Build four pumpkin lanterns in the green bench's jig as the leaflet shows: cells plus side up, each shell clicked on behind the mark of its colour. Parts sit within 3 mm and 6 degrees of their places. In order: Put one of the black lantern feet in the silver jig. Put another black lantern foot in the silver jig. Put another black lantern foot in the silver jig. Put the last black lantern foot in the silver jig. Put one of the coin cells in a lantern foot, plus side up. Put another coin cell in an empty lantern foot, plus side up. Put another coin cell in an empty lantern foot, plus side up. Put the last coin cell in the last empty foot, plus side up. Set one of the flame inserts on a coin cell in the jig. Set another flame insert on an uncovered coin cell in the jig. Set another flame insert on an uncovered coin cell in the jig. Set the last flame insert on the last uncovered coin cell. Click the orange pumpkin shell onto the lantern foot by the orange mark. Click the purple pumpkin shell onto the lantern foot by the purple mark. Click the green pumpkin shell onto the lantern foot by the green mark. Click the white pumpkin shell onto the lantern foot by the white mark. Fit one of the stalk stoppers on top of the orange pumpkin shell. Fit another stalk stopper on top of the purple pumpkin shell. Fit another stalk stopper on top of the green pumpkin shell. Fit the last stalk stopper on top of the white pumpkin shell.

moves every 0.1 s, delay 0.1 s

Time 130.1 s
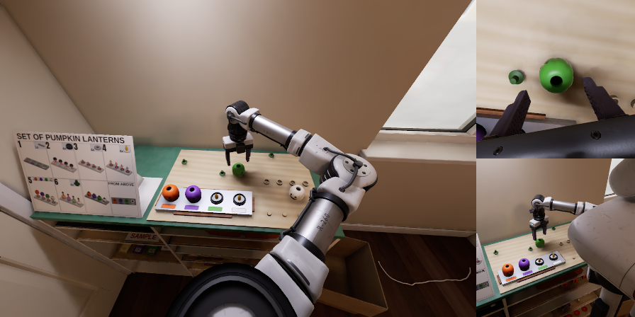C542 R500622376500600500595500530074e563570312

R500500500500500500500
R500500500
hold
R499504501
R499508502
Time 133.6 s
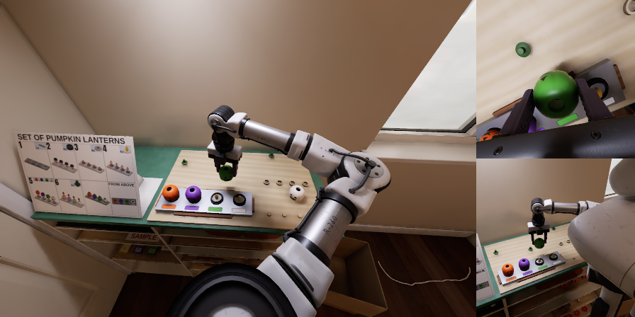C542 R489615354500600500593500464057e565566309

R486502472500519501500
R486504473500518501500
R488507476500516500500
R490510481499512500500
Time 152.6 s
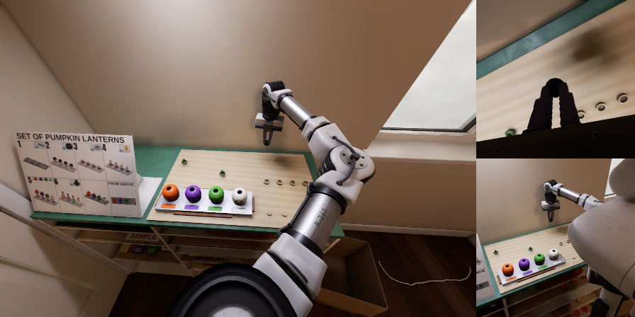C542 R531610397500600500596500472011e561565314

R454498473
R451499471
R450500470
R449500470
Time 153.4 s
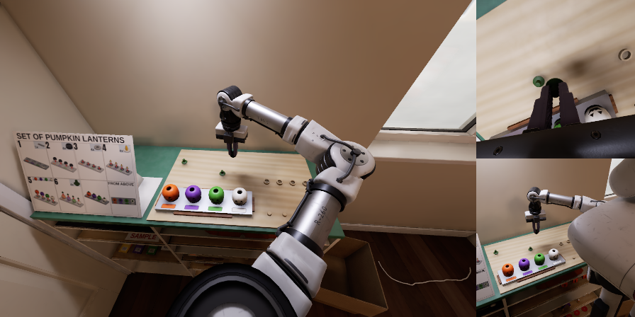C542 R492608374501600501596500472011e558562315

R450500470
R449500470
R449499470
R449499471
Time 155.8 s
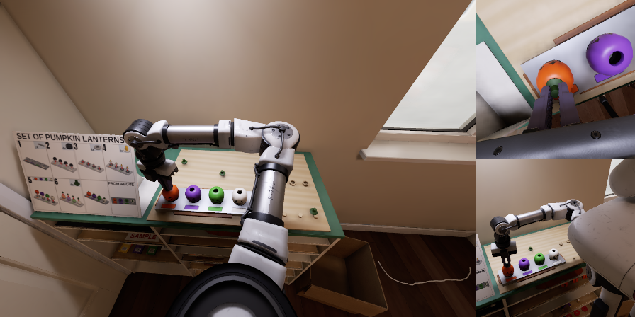C542 R436618339500600500596500472011e526561333

hold
hold
R500501500500500500510
hold
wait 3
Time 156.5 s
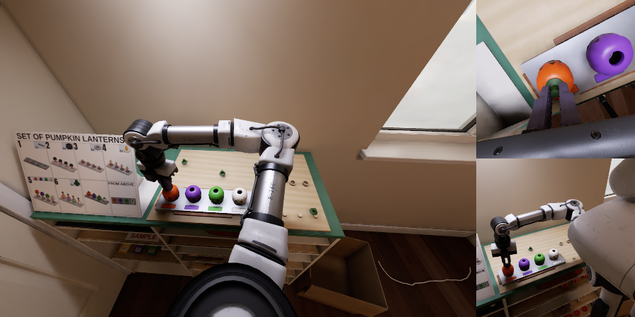C542 R436618339500600500596500472021e526561333

hold
R500497505
R500493513
R499491525500500500508
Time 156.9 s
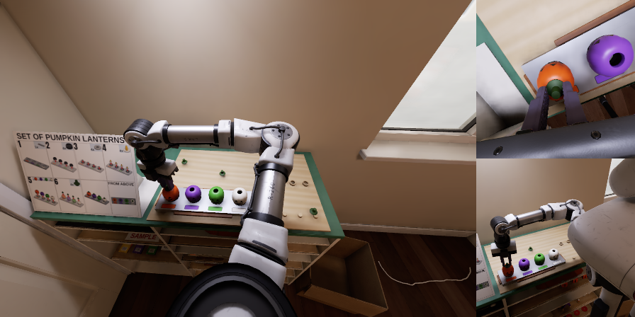C542 R436617340500600500596500472021e526561333

R498492537
R498496547
R499498552
R499500553
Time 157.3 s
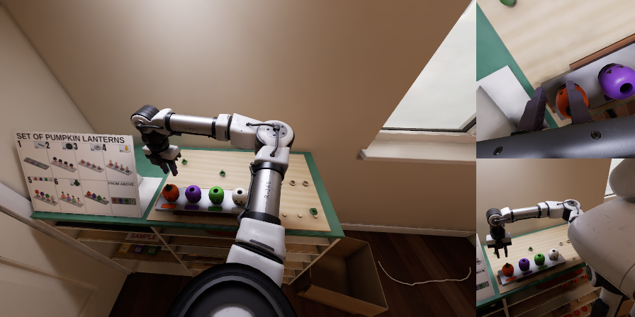C542 R435615356500600499596500472029e523561333

R499501554
R499505551
R499509547
R499514539
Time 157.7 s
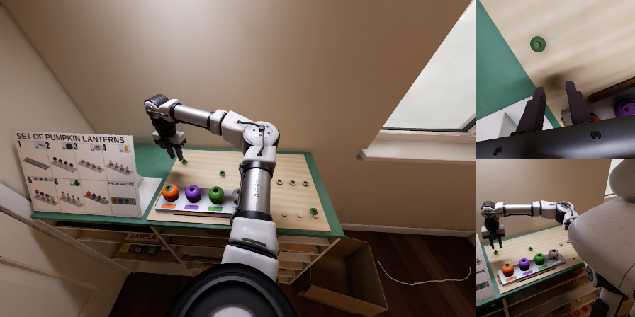C542 R435617380500600499596500472029e512563336

R499519531
R499522521
R499522512
R500516505
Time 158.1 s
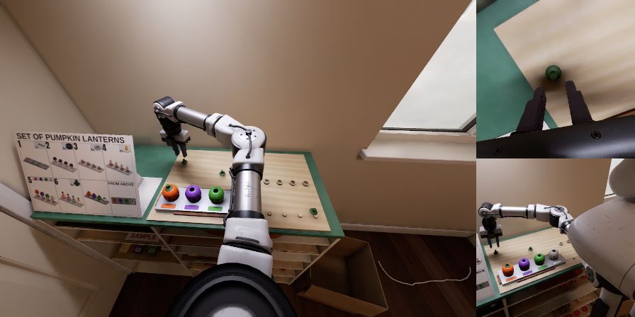C542 R434624389500600499596500472029e507567337

R500508501501500500500
R500502500
hold
hold
R499505500
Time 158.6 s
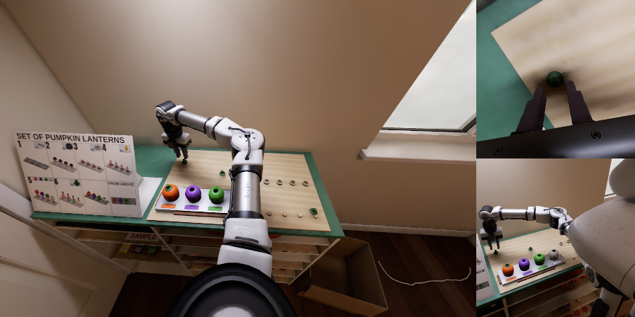C542 R434627390500600500596500472029e507569337

R499511500
R500515500
R500514501
R500510501
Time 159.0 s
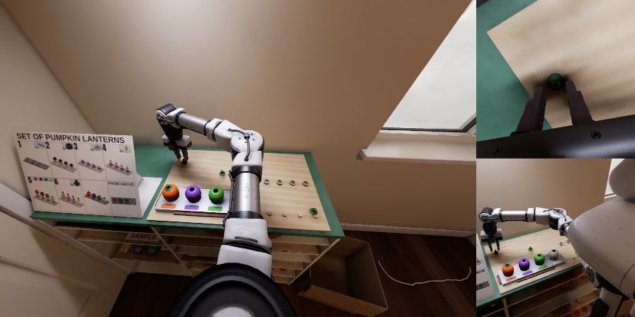C542 R434631389500600500596500472029e507571337

R500507500
hold
hold
hold
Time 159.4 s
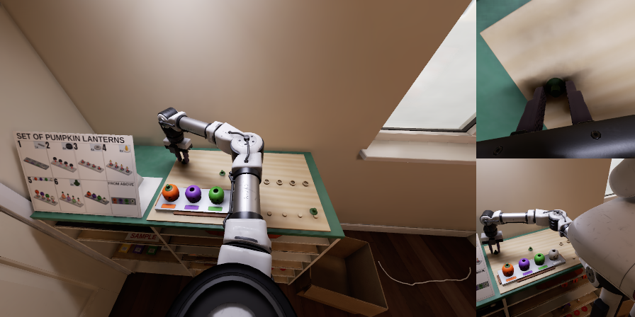C542 R434634390500600500596500472029e507572337

R500500500500500500478
hold
hold
hold
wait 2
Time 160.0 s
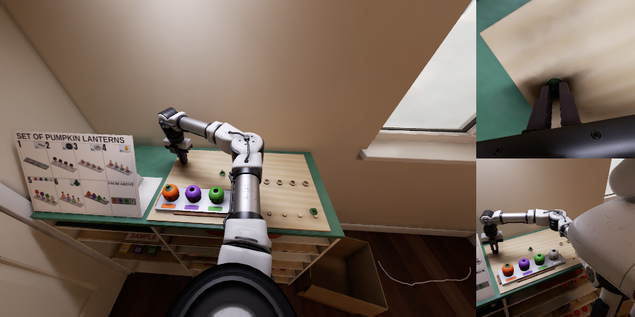C542 R434634390500600500596500472011e507572337

R500494500500500500495
R500483499500500500495
R501472498
R502464495
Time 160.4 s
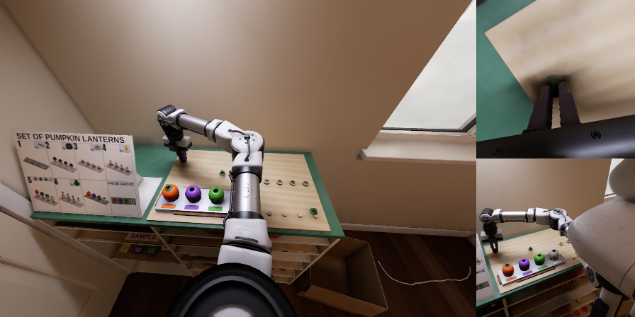C542 R434628389500600500596500472011e507569337

R504462491
R506465486
R509472480
R511478475
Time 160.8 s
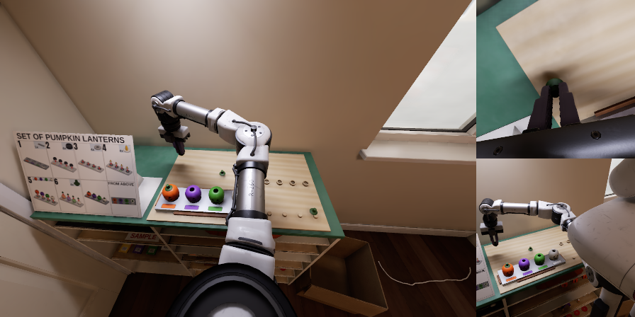C542 R436615385500600501596500472011e510563336

R514484470
R516489466
R518493460e532497491
R520497455e535499489
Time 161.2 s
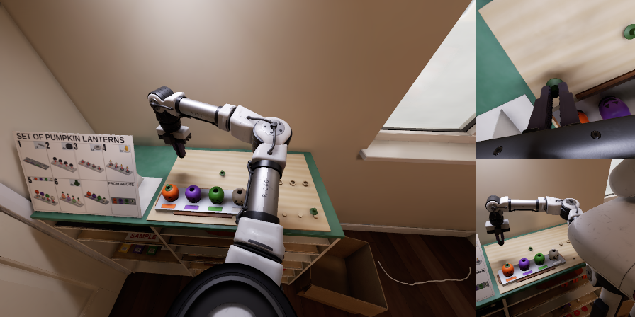C542 R442609372500600501596500472011e521559333

R521500451e536499487
R522501450e534499486
R522502451498500500500
R521505453
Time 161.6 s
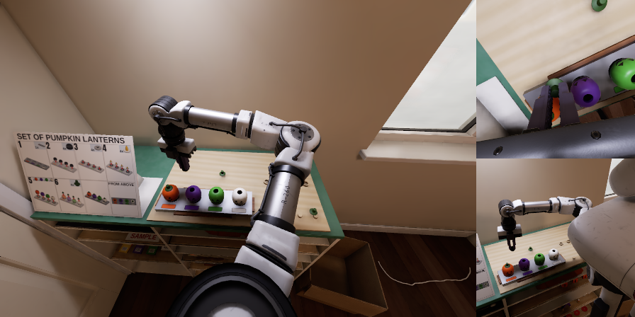C542 R451608353500600501596501472011e535558328

R517509461
R512511474
R506510486
hold
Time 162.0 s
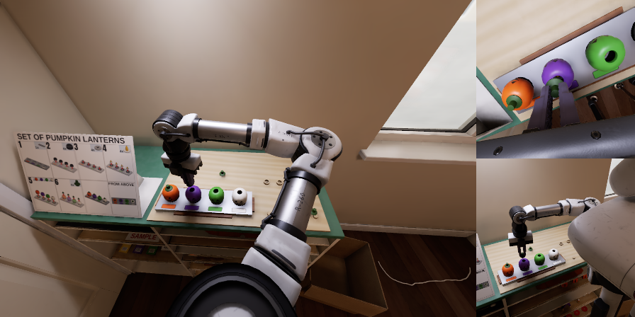C542 R458612339500600500596500472011e545559324

hold
R500500500
hold
R500501500
R500504501
R500506501
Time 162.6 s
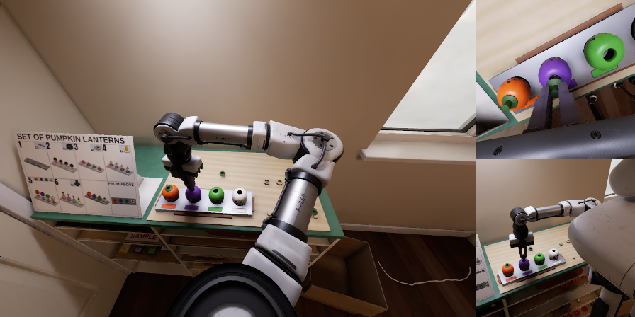C542 R458613338500600500596500472011e546560323

R500508500
R500509500
R500509500
R500508500
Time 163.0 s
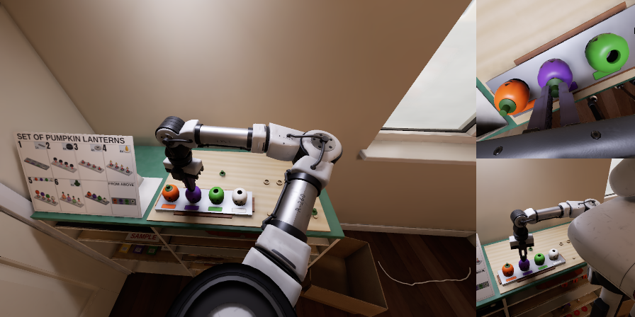C542 R458616338500600500596500472011e546561324

R500507500
R500505500
hold
hold
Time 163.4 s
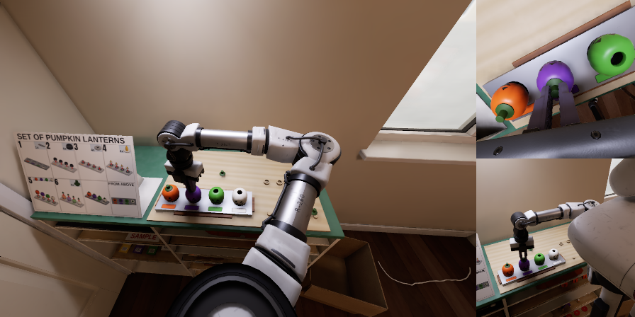C542 R458618339500600500596500472011e546563324

R500501500500500500510
hold
hold
hold
hold
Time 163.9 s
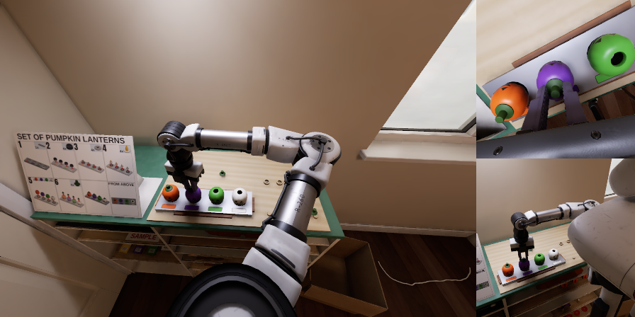C542 R458619338500600500596500472021e546563324

R500500500
R503498504
R508493510
R515490521500500500508
R523492532
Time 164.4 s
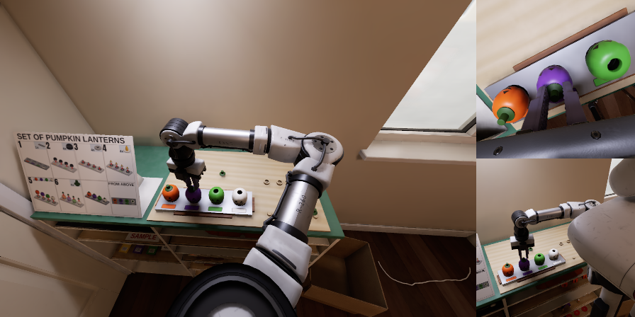C542 R461616343500600500596500472021e548562322

R530497539
R532500543
R531503542
R529507539
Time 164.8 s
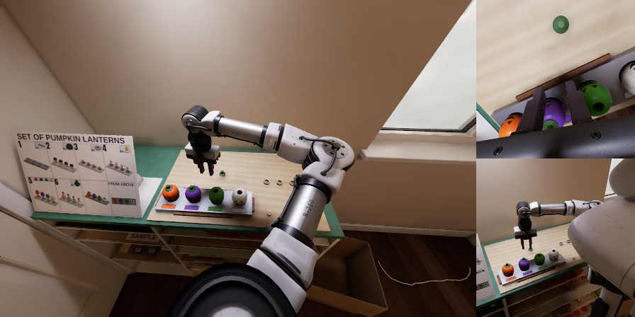C542 R473616360499600500596501472029e553564320

R525513533
R519519526
R513523517
R507522510
